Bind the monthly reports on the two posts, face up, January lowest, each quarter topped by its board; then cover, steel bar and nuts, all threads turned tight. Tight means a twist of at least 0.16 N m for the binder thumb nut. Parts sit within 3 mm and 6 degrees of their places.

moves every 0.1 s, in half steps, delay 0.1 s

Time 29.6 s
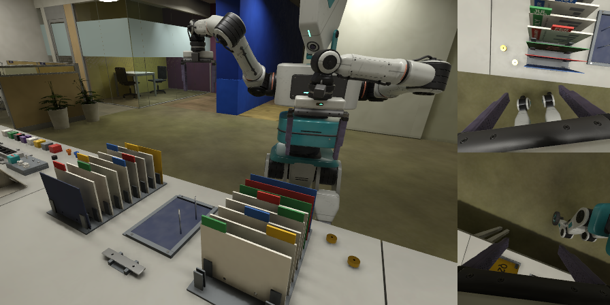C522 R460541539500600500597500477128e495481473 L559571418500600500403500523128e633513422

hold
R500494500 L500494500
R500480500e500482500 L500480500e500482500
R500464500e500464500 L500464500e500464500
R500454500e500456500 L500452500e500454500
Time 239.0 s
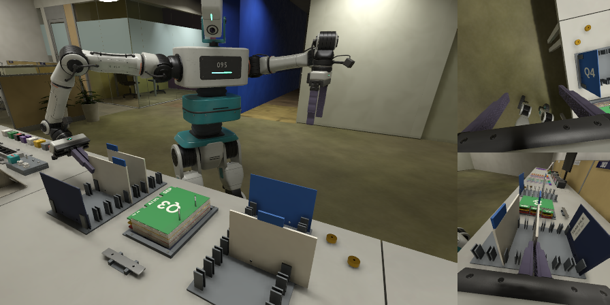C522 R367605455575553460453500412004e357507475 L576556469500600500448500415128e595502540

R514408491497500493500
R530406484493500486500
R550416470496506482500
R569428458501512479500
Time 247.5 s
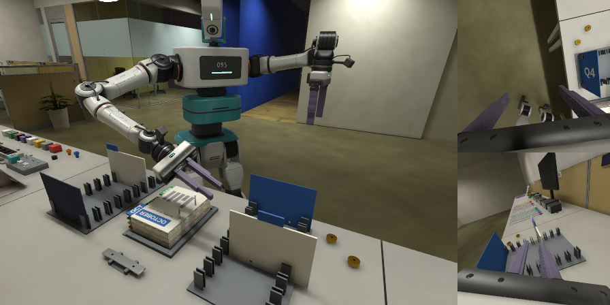C522 R488587386580536451440539430027e376534458 L576556469500600500448500415128e595502540

R489516477483482530500
R504520480484480527500
R522524481483480526500
R552530471483482524500
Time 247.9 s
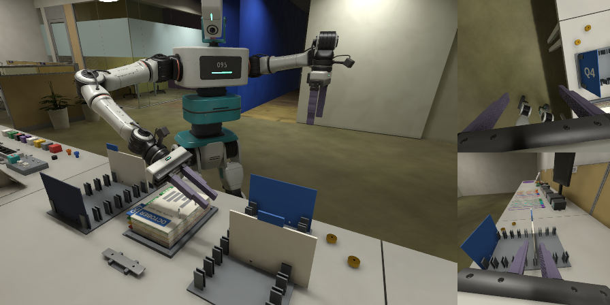C522 R485590380578547457445517418027e382525452 L576556469500600500448500415128e595502540

R571530462483486521500
R552520475491492513500
R518506491
hold
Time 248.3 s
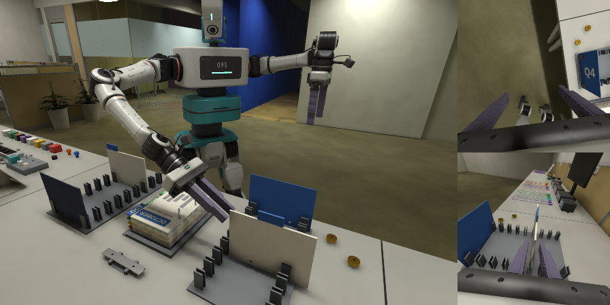C522 R497596374575553461454500411027e397524444 L576557469500600500448500415128e595502540

hold
hold
hold
R510518493
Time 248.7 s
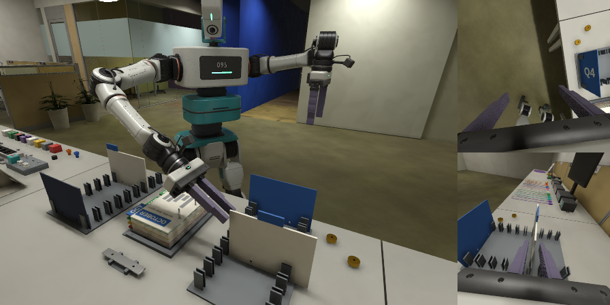C522 R497596374575553460453500412027e397523444 L576556469500600500448500415128e595502540

R521536488
R525546488
R523540487
R514524491
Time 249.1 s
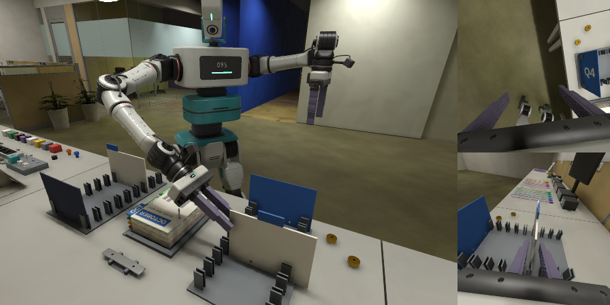C522 R501602372575553461453500412027e402530444 L576557469500600500448500415128e595502540

hold
hold
R501500502500500500473
R500500500
hold
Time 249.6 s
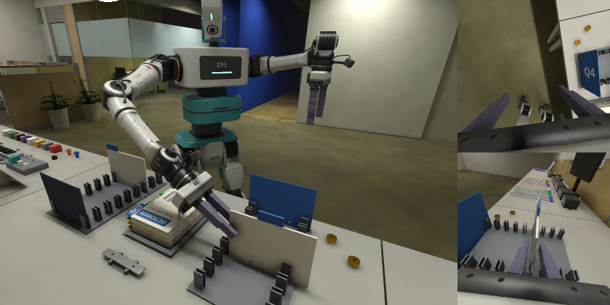C522 R503605371575553460453500412027e405533444 L576556469500600500448500415128e595502540

hold
hold
hold
R500494500
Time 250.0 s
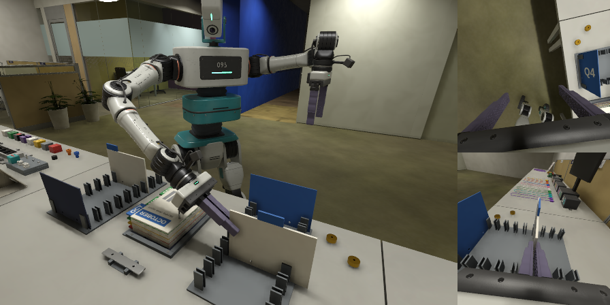C522 R503605371575553460453500412004e405533444 L576556469500600500448500415128e595502540

R500462500
R500424500499500498500
R504404498496500491500
R506404495492502484500
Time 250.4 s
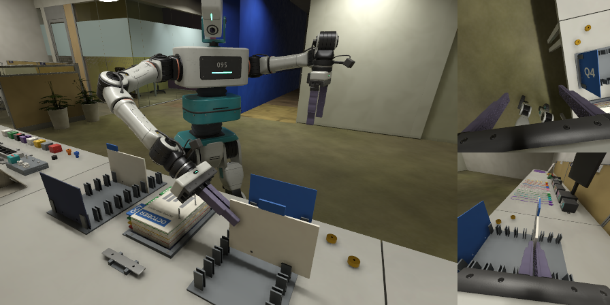C522 R503595371575553460453500412004e403526443 L576556469500600500448500415128e595502540

R505412496492506479500
R501420497492508475500
R494426501494512469500
R486434502498516468500
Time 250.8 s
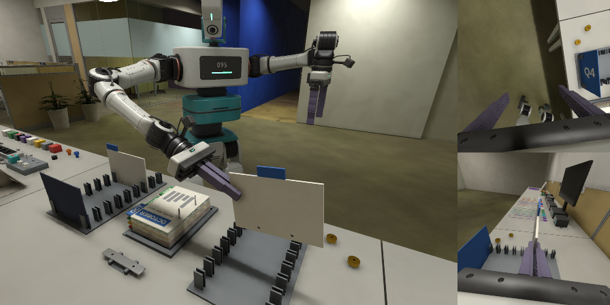C522 R503576370580538454449504414004e395523445 L576556469500600500448500415128e595502540

R480438505501518469500
R477444511502520468500
R473450517504520467500
R467456524506520466500
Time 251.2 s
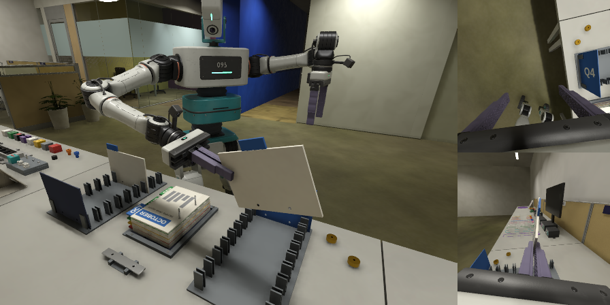C522 R499564372579519442439518423004e385533451 L576556469500600500448500415128e595502540

R465464534507520468500e466562549
R464472546508518470500e468558553
R461480554510518469500
R459486559511520468500
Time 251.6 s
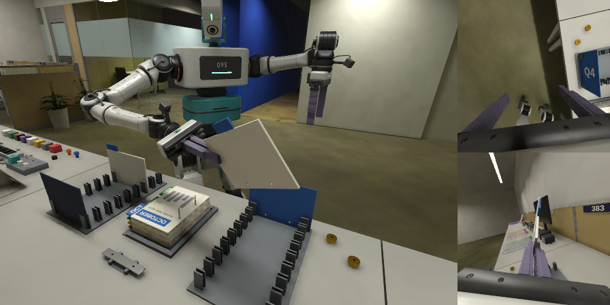C522 R491557381573506431435537434004e377545462 L576556469500600500448500415128e595502540

R458492566511520468500
R456498574510518469500
R453504578510518469500
R451510579511518468500
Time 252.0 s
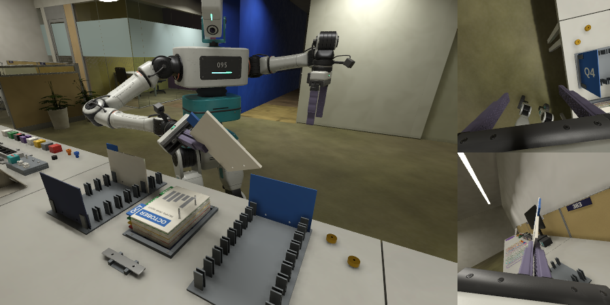C522 R481556396562497421437558448004e370553475 L576556469500600500448500415128e595502540

R450514581514518469500
R448518582514518469500
R447524580512520470500e484526583
R447530579512520470500
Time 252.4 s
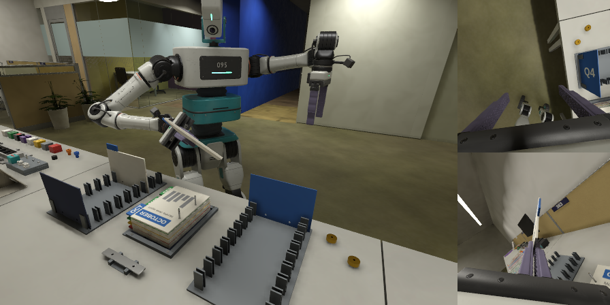C522 R469560414549493413446576464004e364559491 L576556469500600500448500415128e595502540

R451540574513520472500
R457548567513520472500
R464560555512522470500
R472570540510522471500
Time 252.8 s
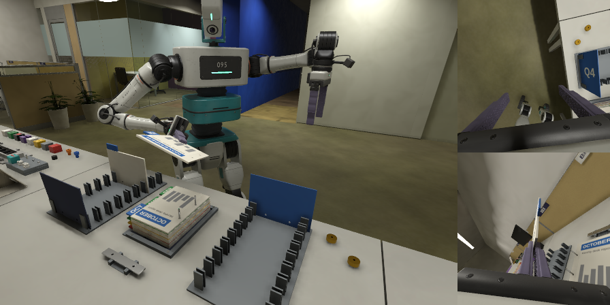C522 R458568429532493406459589480004e363564510 L576556469500600500448500415128e595502540

R484576523510522471500
R495580509510520471500
R507578497510518471500
R515576489511514472500e556542506
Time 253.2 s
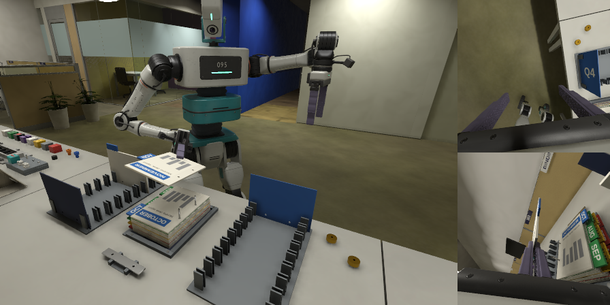C522 R455585433515495401478597492004e373574524 L576556469500600500448500415128e595502540

R515572486513510476500
R511564486513506481500
R507540492507502488500
hold
